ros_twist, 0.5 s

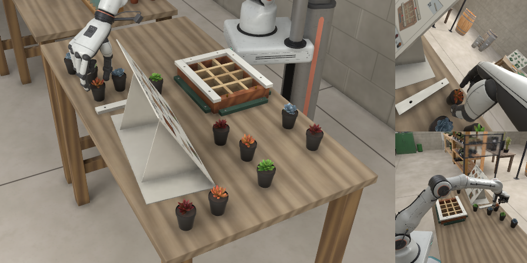R 711 460 72, 1 0 -100, 71 71 1, 39, tips 22 25 177, 22 108 178, 9 62 106, -14 57 94, -30 56 85. Base. Camera 580 1884 914, -11 -79 -60, -99 13 1

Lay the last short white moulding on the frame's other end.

twist: {linear: {x: -0.003, y: -0.001, z: 0.000}, angular: {x: 0.00, y: 0.00, z: 0.00}}
gripper: {position: 0.039}
thumb: {thumb_x: 0.000, thumb_y: 0.000, thumb_z: 0.000}
index: {index_x: 0.000, index_y: 0.000, index_z: 0.000}
middle: {middle_x: 0.000, middle_y: 0.000, middle_z: 0.000}
ring: {ring_x: 0.000, ring_y: 0.000, ring_z: 0.000}
little: {little_x: 0.000, little_y: 0.000, little_z: 0.000}
cmd_vel: {linear: {x: 0.000, y: 0.000}, angular: {z: 0.000}}
